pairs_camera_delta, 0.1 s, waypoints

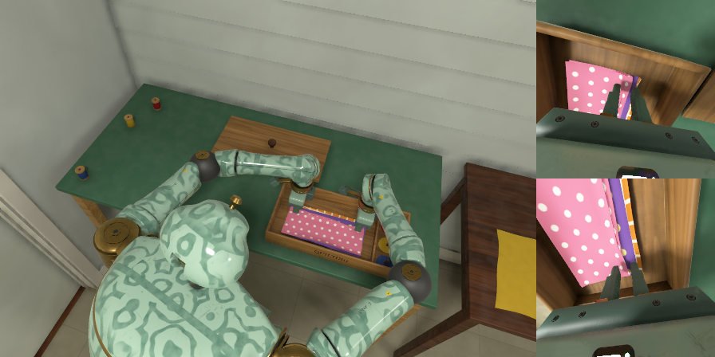R 298 151 1137, -3 60 80, 32 -75 58, 20. L 99 95 1172, -3 60 80, 31 -76 57, 20. Base. Camera 1035, 3 -60 -80

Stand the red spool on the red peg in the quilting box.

R: position x=+1 y=-30 z=-40 rotation rx=+0.4 ry=-0.3 rz=+0.1 | L: position x=+1 y=-38 z=-34 rotation rx=+0.2 ry=+0.3 rz=+0.3 | base forward=+0 left=+1 turn_left=+0.0
